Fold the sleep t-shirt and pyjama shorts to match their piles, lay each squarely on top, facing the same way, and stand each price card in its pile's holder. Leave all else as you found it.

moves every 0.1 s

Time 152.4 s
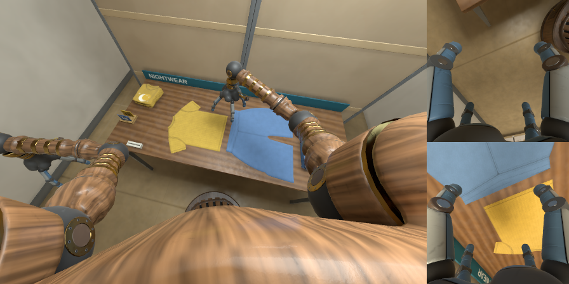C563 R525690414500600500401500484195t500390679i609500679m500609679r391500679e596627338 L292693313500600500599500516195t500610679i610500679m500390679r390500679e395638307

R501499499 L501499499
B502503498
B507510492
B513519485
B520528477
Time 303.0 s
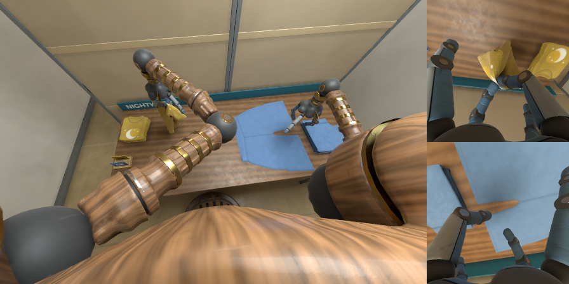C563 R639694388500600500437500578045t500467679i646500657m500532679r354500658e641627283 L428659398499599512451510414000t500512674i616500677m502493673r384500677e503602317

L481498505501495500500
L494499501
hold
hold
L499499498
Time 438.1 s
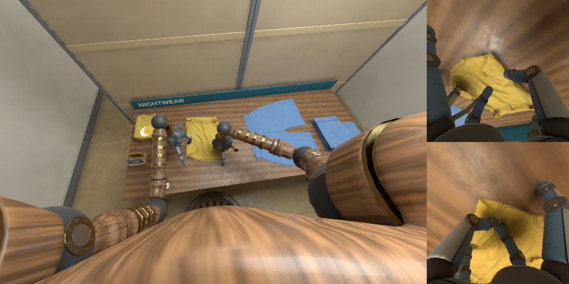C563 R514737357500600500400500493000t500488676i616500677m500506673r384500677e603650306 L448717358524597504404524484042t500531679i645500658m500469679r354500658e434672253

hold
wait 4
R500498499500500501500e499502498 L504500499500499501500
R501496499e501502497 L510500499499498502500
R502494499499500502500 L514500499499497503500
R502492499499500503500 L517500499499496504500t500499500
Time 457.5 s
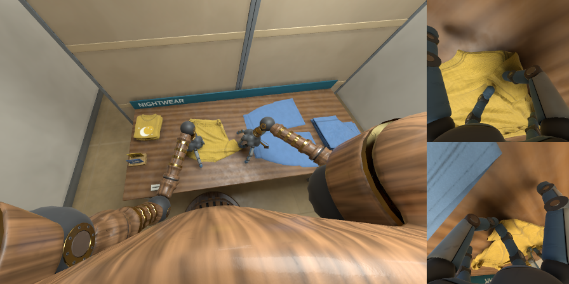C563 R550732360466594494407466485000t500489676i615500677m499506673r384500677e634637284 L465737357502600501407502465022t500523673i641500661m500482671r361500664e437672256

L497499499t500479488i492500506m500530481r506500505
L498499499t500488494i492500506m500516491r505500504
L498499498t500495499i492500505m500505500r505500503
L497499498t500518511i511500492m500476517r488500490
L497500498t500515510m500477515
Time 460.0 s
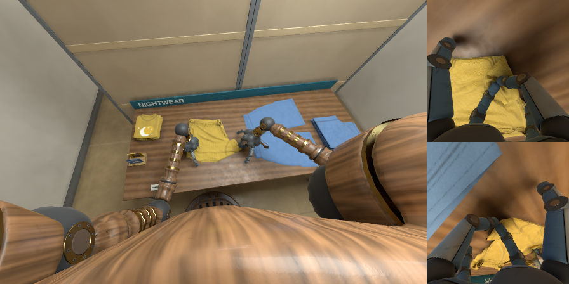C563 R550732360466594494407466485000t500489676i615500677m499506673r384500677e634637284 L459737355505600501407505465000t500510675i619500675m500495671r381500675e437672252

Li495500502r505500502
L500499499
hold
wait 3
L499496499500500501500
L498492498500501502500
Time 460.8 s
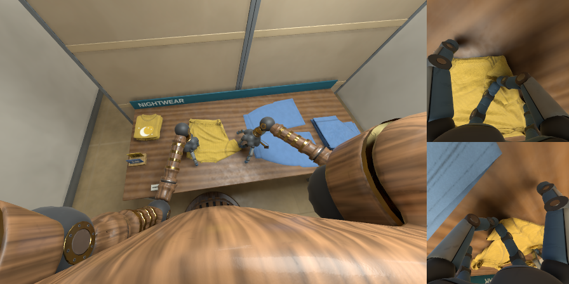C563 R550732360466594494407466485000t500489676i615500677m499506673r384500677e634637284 L459736355504600501407504465000t500510675i616500677m500495671r384500677e437672252

L496489498499501502500
L495488497499501502500
L493487497500502499500
L491487496502503495500
L489488495502503493500
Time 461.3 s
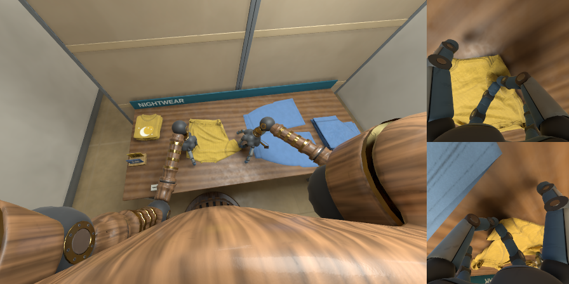C563 R550732360466594494407466485000t500489676i615500677m499506673r384500677e634637284 L456729354505600502405505468000t500510675i616500677m500495671r384500677e437672250

L489489495502502493500
L490492496502502494500
L491496496501502495500
L493497497501502496500
L495498497
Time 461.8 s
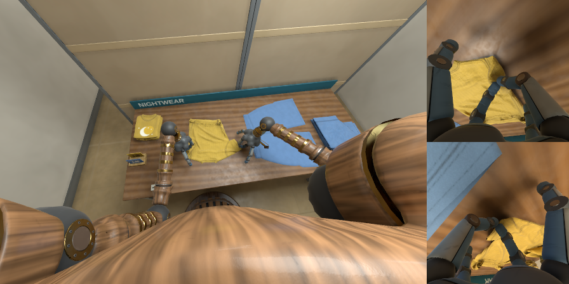C563 R550732360466594494407466485000t500489676i615500677m499506673r384500677e634637284 L452726353516599504405517472000t500510675i616500677m500495671r384500677e438673247

L497499498500500499500
hold
hold
R499496500 L495500498500501499500
R498493501 L491499496501501498500
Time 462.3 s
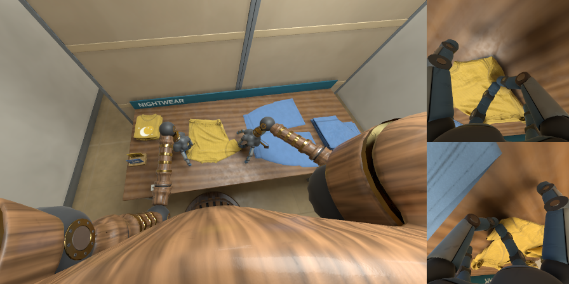C563 R550732360466594494407466485000t500489676i615500677m499506673r384500677e634636284 L451726352517598504405518473000t500510675i616500677m500495671r384500677e438673246

R497490502500500501500 L488498495501501496500
R497488502 L486498494500502495500
R497485504500500501500 L484497494501502495500
R496482506500500502500 L483495496501502494500
R496479508501500502500 L485492500501503493500
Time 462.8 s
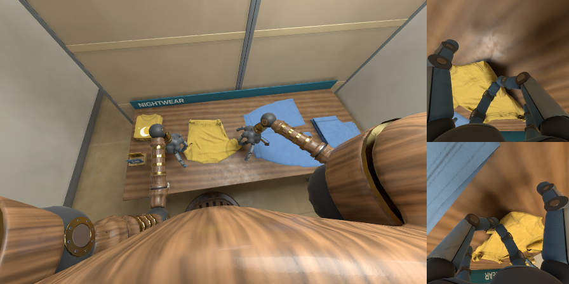C563 R549724363464593494408464485000t500489676i615500677m500506673r384500677e635635286 L444724350527596505407527476000t500510675i616500677m500495671r384500677e437673244

R496478509501500502500 L489489505502503494500
R496478511501500502500 L492486507503503495500m500524481
R497479512501500502500 L493482509503503496500
R498480511 L493479510502502496500
R498482510500500501500 L493479509502502497500
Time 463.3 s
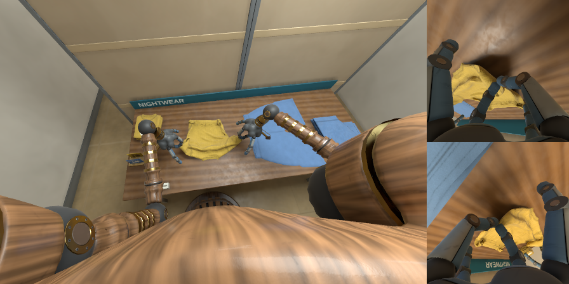C563 R547713369461592496409461484000t500489676i615500677m500506673r384500677e636632290 L440716355536593507409537483000t500510675i616500677m500495671r384500677e434672249

R498485509501500502500 L494481508502502498500
R498488508 L495483507502502498500
R499491506 L496486505502501498500
R499493504 L497489503501501498500
L498494501
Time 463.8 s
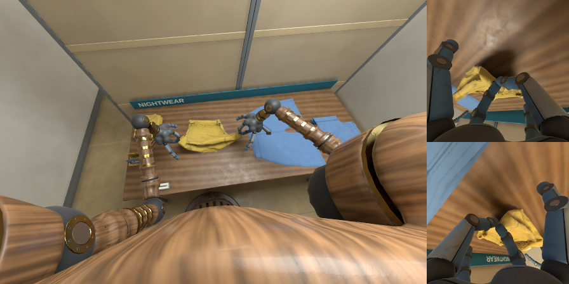C563 R547707374460591496410460484000t500489676i615500677m500506673r384500677e636630293 L438707359539591509409540487000t500508674i616500677m500497670r384500677e431672254

L499498500m500522483
hold
hold
Lt500481486
hold
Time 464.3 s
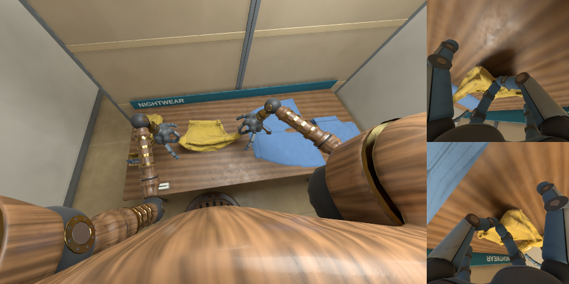C563 R547707374460591496410460484000t500489676i615500677m500506673r384500677e636630293 L437707359540591509410541487000t500509675i616500677m501496671r384500677e431672255

hold
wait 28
R500494502501500501500 L498495501501500500500
R500489505 L497490503
R499487506501500501500 L496486505502500499500
R498486507501500501500 L496485506
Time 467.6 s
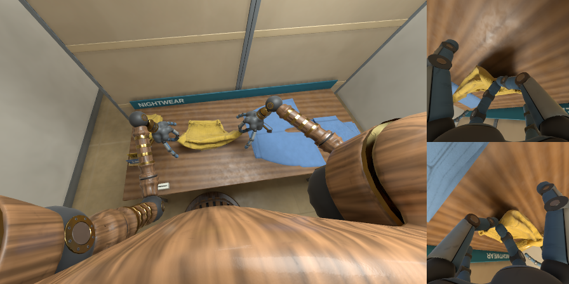C563 R547704376458591497411458483000t500489676i615500677m500506673r384500677e637629293 L437703361540591511410541488000t500509675i616500677m501496671r384500677e430671256

R499483509501500501500 L496483507502500499500
R499480510502500501500 L496481508502500499500
R499477512502500502500 L495477510502500499500
R499474514502500502500 L495473512503500498500e486495517
R499471517503500502500 L494471513503501498500
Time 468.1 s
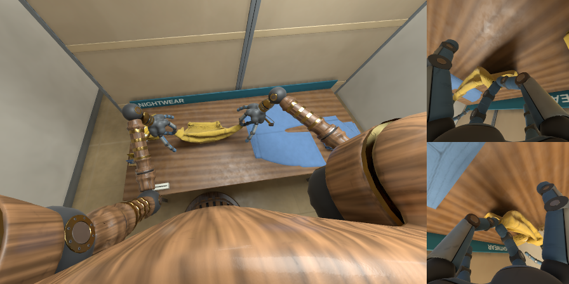C563 R547692383456590500412457482000t500489676i615500677m500506673r384500677e638626297 L435692366542590514411543489000t500509675i616500677m501496671r384500677e426670263

R498468518503500503500 L492468515503500498500
R497465520503500503500 L494464518504500498500
R497462522503500503500 L494462519504500498500
R497460523504500503500 L493461521504501498500e478487527
R496460524504500502500 L493461523505501499500e475485527
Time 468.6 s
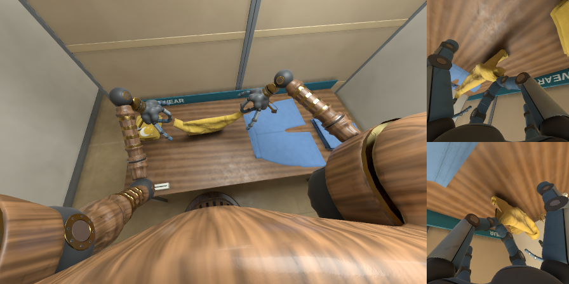C563 R546673395451587505414453479000t500489676i615500677m500506673r384500677e638620305 L432672377544587520412547493000t500509675i616500677m501497670r384500677e417665275

R495459524504500502500 L494461524505500499500m499522482
R494459524505499503500e498482521 L495461524505500498500t500506504i530500481m499488508r470500481
R495460523505499503500e498481520 L496461523505500499500t500503504m499491508
R496461521504500502500e497483519 L497461521505500499500r475500483e477480525
R497463517504500502500e497485516 L497463517505500499500t500498502m500498504e469480519
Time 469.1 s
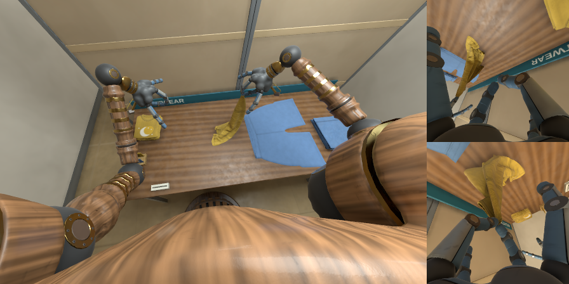C563 R543651409448585511416452475000t500489676i615500677m500506673r384500677e638609316 L430651391546585527412548497004t500512678i643500660m500488678r357500660e406655290

R496465513504500502500e498487512 L495466513505500499500t500496500m500503501e468480514
R496472509504500502500e499490509 L496473508504500499500t500495500m500504500e475483510
R498486503 L497486502t500495500m500505500e487491505
Lt500491495i498500501m500513492r502500502
Lt500480487i493500506m500529480r507500506
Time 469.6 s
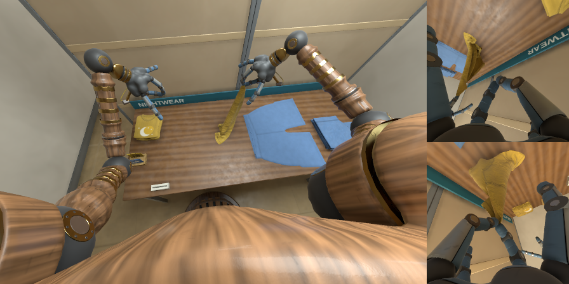C563 R543640414446583515417451472000t500489676i615500677m500505673r384500677e638605319 L429639395546583531412548500000t500507679i645500658m500491679r354500658e396649294

R500499499 L500499499500500500500t500478485i492500506m500532477
Lt500485491i492500506m500522486r508500506
Lt500492495i492500506m500513492r508500506
Lt500499499i492500505m500503498r508500506
Lt500499499i492500505r508500505
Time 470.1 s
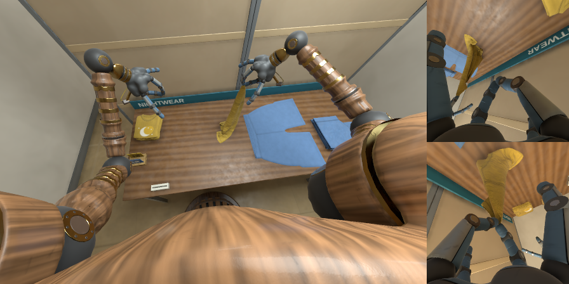C563 R543640414446583515417451472000t500489676i615500677m500505673r384500677e638605319 L429639395546583531412548500000t500507679i633500667m500492679r366500667e396648294

Lt500499498i492500505m500503498r507500504
Li496500503r503500502
Li500500501
Li503500498r498500499
Li503500498
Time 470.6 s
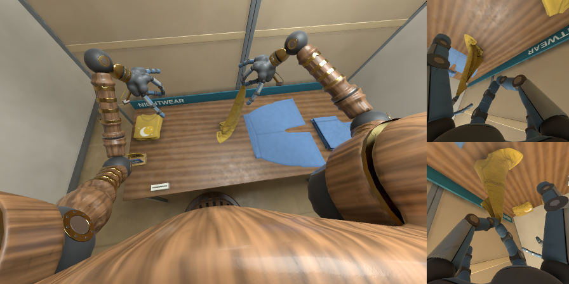C563 R543640414446583515417451472000t500489676i615500677m500505673r384500677e638605319 L429639396546583531412548500000t500508678i628500671m500492678r371500670e396648294

Li503500498r498500499
hold
Lr499500499
Lm500502498r499500499
Lt500498499
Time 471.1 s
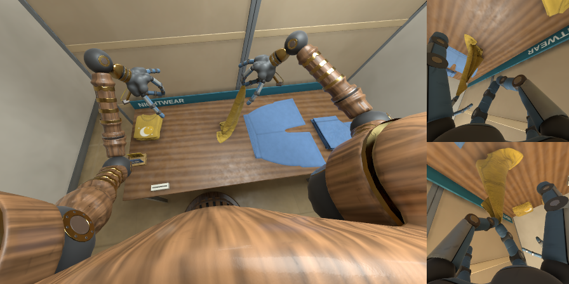C563 R543640414446583515417451472000t500489676i615500677m500505673r384500677e638605319 L429639396546583531412548500000t500508678i631500669m500492678r369500669e396648294

Lr499500499
hold
hold
hold
hold
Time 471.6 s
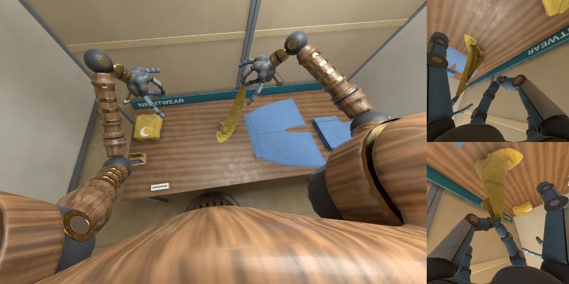C563 R543640414446583515417451472000t500489676i615500677m500505673r384500677e638605319 L429639396546583531412548500000t500508678i631500669m500491678r368500668e396648294

hold
Lt500498499m500503499
hold
hold
hold
Lm500503498
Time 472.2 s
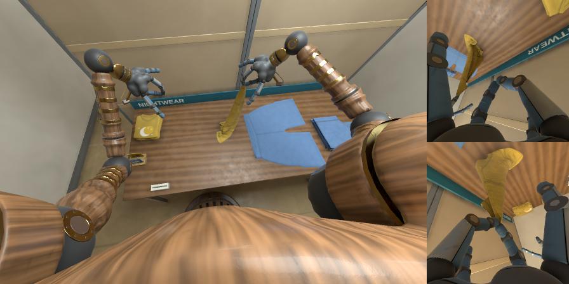C563 R543640414446583515417451472000t500489676i615500677m500505673r384500677e638605319 L429639396546583531412548500000t500508678i631500669m500492678r368500668e396648294

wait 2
L501502498
L504506497499499500500e498501498
L507508496499499501500e495500496
L508509496499499501500e492499495
L509511496499499501500i502500499m500502499r499500499e491499495
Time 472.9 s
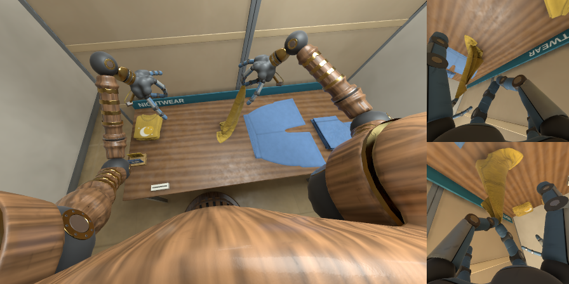C563 R543640414446583515417451472000t500489676i615500677m500505673r384500677e638605319 L432643395544584531412547498000t500508678i631500669m500492678r368500668e394649292

L510512495499499501500t500501500i508500494m500499500r493500495e492499495
L512513495498499501500t500506501i513500490m500494501r488500491e497500496
L513514495498499501500t500505501i512500490m500496501r489500492e504503498
L516516494498498501500t500507501m500493501r492500493e509506498
L518518494498498502500t500502500m500497500
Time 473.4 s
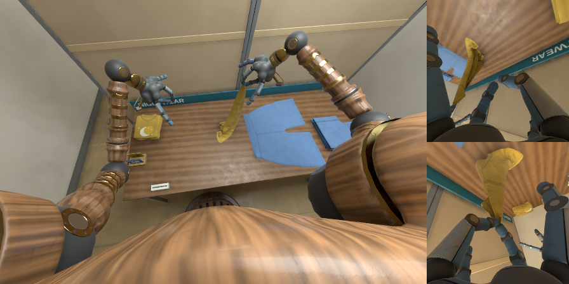C563 R543640414446583515417451472000t500489676i615500677m500505673r384500677e638605319 L439651393542586529411545494008t500514679i644500659m500487679r356500659e395651289

L520521494497498502500t500504500m500496500r498500498
L521523493497498502500t500501500m500499500
L523525493497497502500t500504500m500496500
L525526492496497502500t500501500m500499500
L527528492496497503500t500503500m500496500
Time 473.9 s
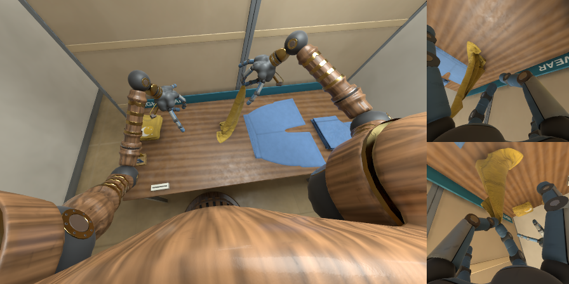C563 R543640414446583515417451472000t500489676i615500677m500505673r384500677e638605319 L452665389537590525410541487016t500518679i646500657m500483679r354500657e403656286

L529529492496497503500t500501500m500499500
L531530492496497503500t500504500m500495500
L531531492496497503500t500501500m500499500
L533531492496497503500t500505500m500494500
L534531492496496503500t500501500m500499500
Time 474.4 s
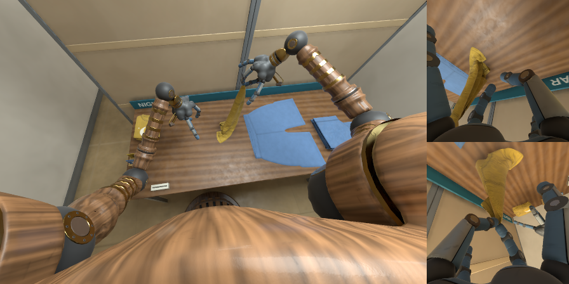C563 R542640414446583515417451472000t500489676i615500677m500505673r384500677e638605319 L469682386530593519409534478023t500521679i646500657m500479679r354500657e412660284

L536531492496496504500t500505500m500495500
L539529491496496505500t500501500m500499500
L541527491496496505500t500504500m500496500
L543526492496497505500t500501500m500499500
L541525493496497505500t500503500m500497500e515491521
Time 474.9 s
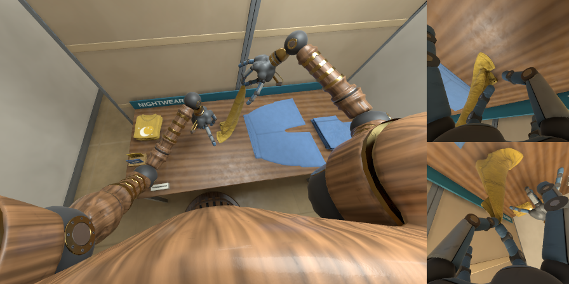C563 R542640414446583515417451472000t500489676i615500677m500505673r384500677e638605319 L491699382520597512408523469032t500526679i646500657m500475678r354500657e422659289

L537523493496497505500t500501500m500499500
L532522493497497504500t500502500m500497500
L527522494497497503500m500499500
L520521496497497503500t500502500m500498500
L514519497497498503500t500501500
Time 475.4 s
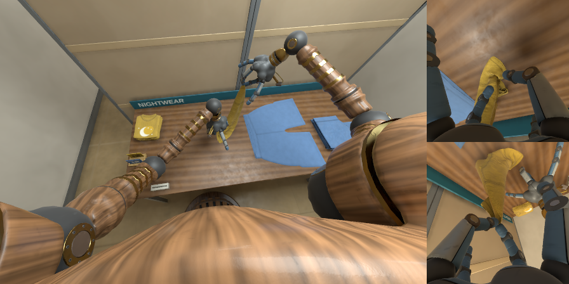C563 R542640414446583515417451472000t500489676i615500677m500505673r384500677e638605319 L508712379510599506408512462036t500528679i646500657m500472678r354500657e431655297

L509519498498498503500t500501500m500498500
L504518499499498502500
L501516498499499501500
L500515498
L499515498
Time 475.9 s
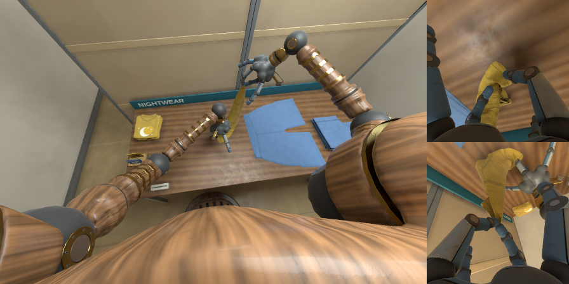C563 R542640414446583515417451472000t500489676i615500677m500505673r384500677e638605319 L511723378506600503409507459039t500529679i646500657m500471678r354500657e435654299

L499515498
L499514499
L499512499
L499508499
hold
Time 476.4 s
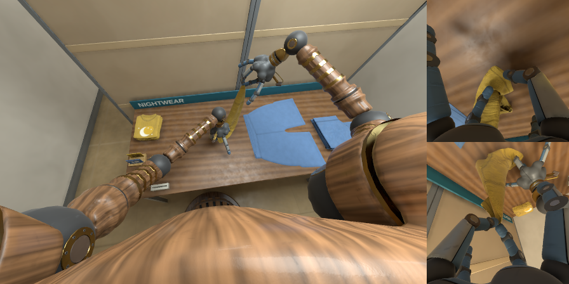C563 R542640414446583515417451472000t500489676i615500677m500505673r384500677e638605319 L511730378507600503409507459039t500529679i646500657m500471678r354500657e436655298

hold
L499499499
hold
L499500499
L499501499
L499504499500500501500
L500507499
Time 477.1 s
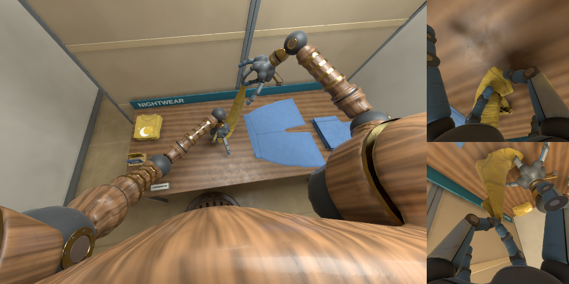C563 R542640414446583515417451472000t500489676i615500677m500505673r384500677e638605319 L511732378506600503409507459039t500529679i646500657m500471678r354500657e436655298

L500509499
L499510498500500501500
L499509498
L500506499
L499504499500500500500
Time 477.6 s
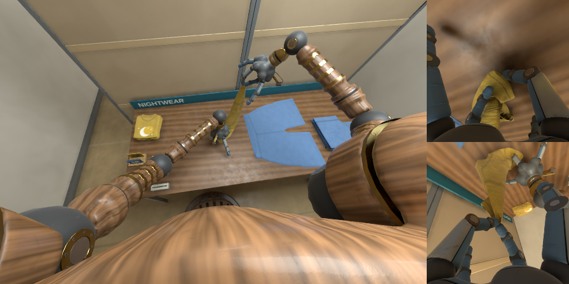C563 R542640414446583515417451472000t500489676i615500677m500505673r384500677e638605319 L511737378504600502409505459039t500529679i646500657m500471678r354500657e438655299

L499502499
hold
hold
L500502499t500500501m500501501
L501502500t500497499i499500501m500505498r501500501
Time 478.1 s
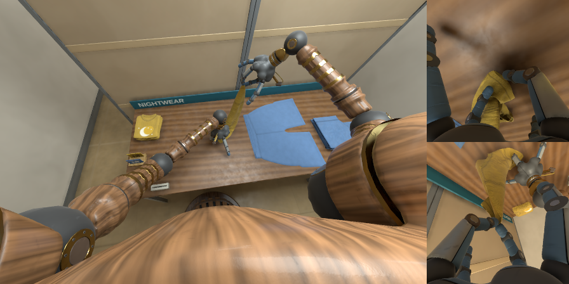C563 R542640414446583515417451472000t500489676i615500677m500505673r384500677e638605319 L511737379504600502409504459038t500528679i646500657m500471679r354500657e438654300

L502502500t500488495i496500504m500517492r505500504
L502502499t500484492i493500506m500523488r508500506
L501500499t500480488i492500506m500529482r508500506
L501498499t500482489i492500506m500525483r508500506
L501498499t500488493i492500506m500516489r508500506
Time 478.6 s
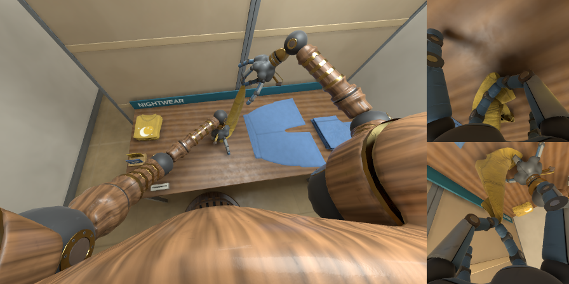C563 R542640414446583515417451472000t500489676i615500677m500506673r384500677e637605319 L512737379504600502409505459000t500510669i636500665m500496666r364500665e439654300

L501499499i492500505m500512492r508500505
L501499500500500499500t500489493i492500505m500515491r508500505
L501499500t500485493i492500505m500517491r508500505
L501499500t500487495i492500505m500513494r507500504
L501499500t500490497i491500505m500508498r507500504
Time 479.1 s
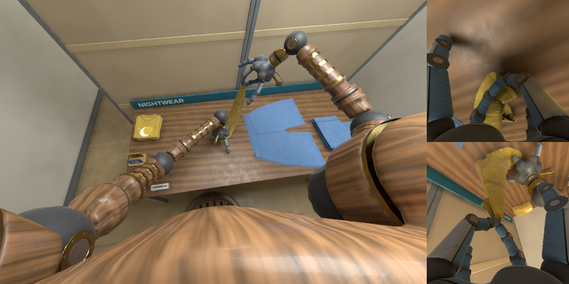C563 R542640414446583515417451472000t500489676i615500677m500505673r384500677e638605319 L513738379505600502409506459000t500510674i624500673m500497669r376500672e439653301

L501499500t500493498i491500504m500505500r508500504
L501499500501500499500t500494498i494500503m500503501
Lt500495498i504500498m500500502r496500498
L500500499t500498499i519500489m500495504r482500490
L501500499t500501501i521500487m500492506r481500489
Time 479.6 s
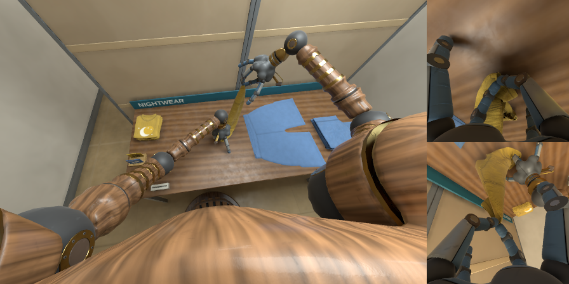C563 R542640414446583515417451472000t500489676i615500677m500505673r384500677e638605319 L514737380506600503409507459000t500510676i629500670m500493674r370500670e440653301

L501500500500500499500t500500502i522500485r479500485
L501500500m500499503
L501500499501500499500t500499502m500502501
L501501499501500499500t500498502m500503501
L501501499501500498500t500497501m500504500
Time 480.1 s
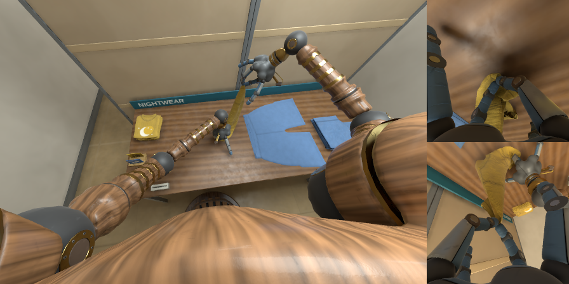C563 R542640414446583515417451472000t500489676i615500677m500505673r384500677e638605319 L515737380508600504409508459000t500507679i645500659m500490679r354500657e440653301

Lt500496501m500506502
Lt500495501m500507501
Lm500508499
Lt500486491i499500500m500522488r503500503
Lt500474482i496500503m500539474r507500506
